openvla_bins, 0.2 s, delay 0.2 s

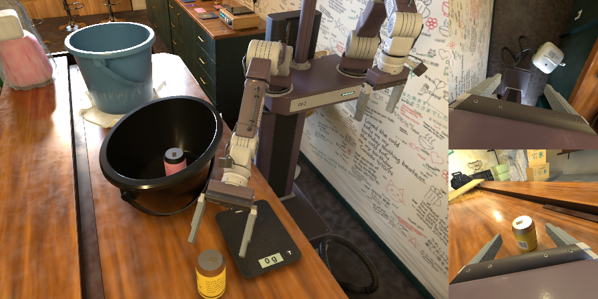R -17 218 756, -26 88 -40, -96 -19 23, 110. L 459 -114 1006, 0 77 63, -93 23 -28, 110. Camera 1734, 0 -77 -63

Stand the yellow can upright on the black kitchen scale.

124 145 125 128 128 128 254 128 128 128 128 128 128 255
